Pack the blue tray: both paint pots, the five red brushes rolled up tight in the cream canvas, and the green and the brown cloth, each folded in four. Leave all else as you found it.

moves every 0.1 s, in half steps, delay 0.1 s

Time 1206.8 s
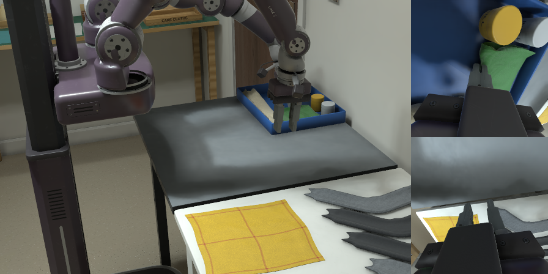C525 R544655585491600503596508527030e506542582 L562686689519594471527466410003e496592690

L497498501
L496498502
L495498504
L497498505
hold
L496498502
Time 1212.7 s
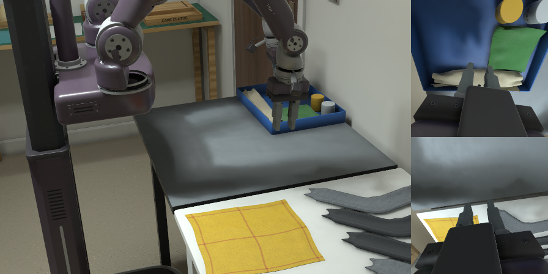C525 R543654588492600502596507527030e505541584 L551665697510600497512496401025e492565685

R492494516499500497500 L477480480506530506500
R494494517 L477480480504530505500
R492494516499500497500 L477480480505530503500
R492494516 L477480480505530503500
R492494516499500497500 L477480480506530506503
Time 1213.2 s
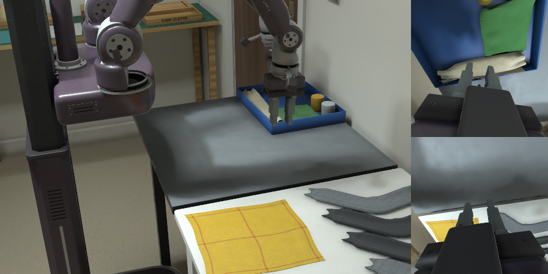C525 R541653592494600501596505527030e503539586 L546661692505600500484501401027e489558681

R494494517 L477480480506530506500
R492494519499500497500 L476482482504532505500
R491492521 L475482484502532504500
R490492522 L473484487502530504500
R492494523498500499500 L472486489502530501500
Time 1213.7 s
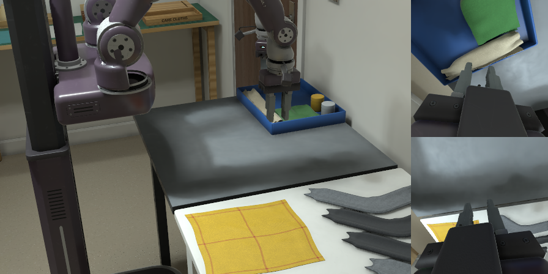C525 R540652597496600501596503527030e501538589 L540656687502600503457503410030e487552677

R491494525 L469488489500530500500
R490494527499500497500 L468488491499532502500
R490494527 L468488491499532502500
R491494528 L469490492499530502500
R491492528 L467490493501530503500
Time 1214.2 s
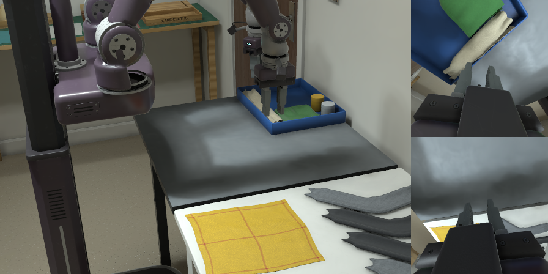C525 R538651603498600500596502527030e499537594 L532653685502600502433503425030e482546676

R490492527501500498500 L468490494501532503500
R490494527 L469488492499532502500
R490494527 L468490491499530502500
R490494527501500498500 L468490491499530502500
R491494525499500497500 L468488491499532502500
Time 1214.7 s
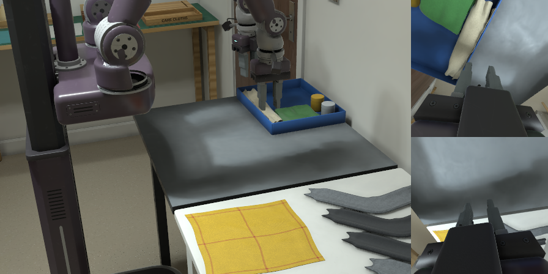C525 R536650611498600500596502527030e497536597 L525651683501600501415501447030e477541675

R491494525 L467488493499530502500
R491494525 L471490493500528500500
R490494522 L476492494500524500500
R495496516501500498500 L482494495499518502500
R496496509 L488496497499512502500
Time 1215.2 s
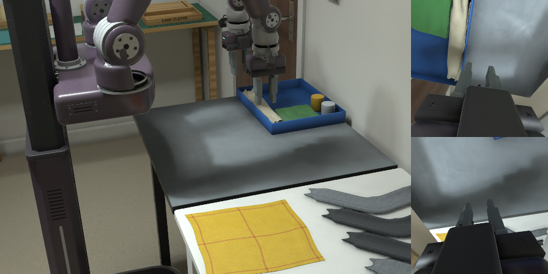C525 R534649617500600500596501527030e495535600 L518649681501600500405501470030e473537675

R498498503 L494496498
hold
hold
hold
B496500500
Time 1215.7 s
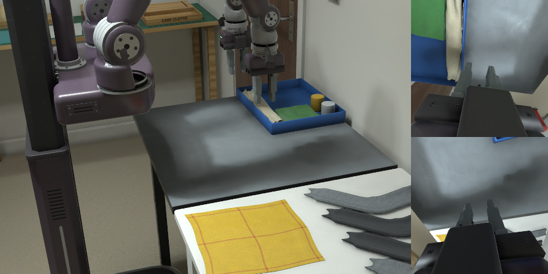C525 R534648618500600500596500527030e495535601 L517648680500600500404500473030e473537675

B486500500
L494498498 B470500500
B456500500
B446499500
B441499500
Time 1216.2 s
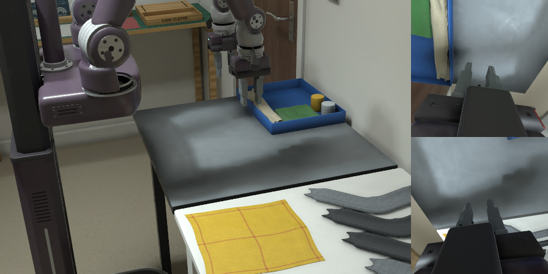C525 R518648613500600500596500527030e478535596 L500648676500600500404500473030e456536670

B442499500
B449500500
B460500500
B474500500
B489499500
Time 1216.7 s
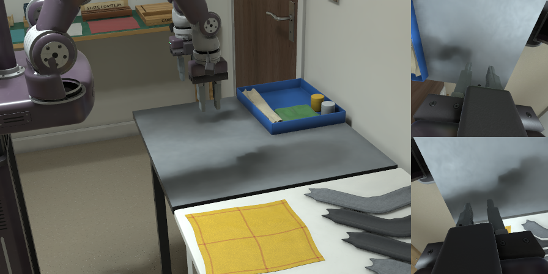C525 R494648606501600500596499527030e456535589 L477648669500600500404500473030e434537663

B498497500
B501492501
L503500499 B501486501
B501480500
B500474500
